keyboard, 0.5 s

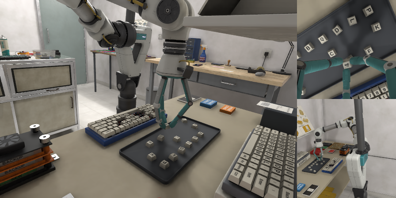R 70 237 476, 1 100 0, -98 1 20, 16, tips 0 -15 199, 12 7 199, -13 7 199. Base. Camera 300, 2 33 95, 100 -7 0

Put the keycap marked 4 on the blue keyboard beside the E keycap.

> a28 f2 w64 e40 x3
